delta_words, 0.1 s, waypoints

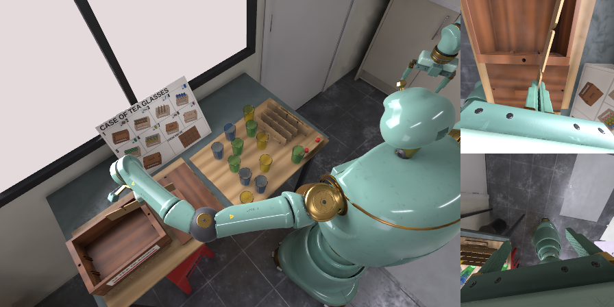R 673 751 741, -1 100 1, 89 1 -45, 110. L -340 898 376, 0 100 1, -48 -1 88, 2. Base. Camera 1066, -4 85 52, 100 5 0

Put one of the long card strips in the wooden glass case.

R left 2 up 1 near 2 ccw 1 L left 2 down 1 near 2 tipaway 0 close 2 B487537499
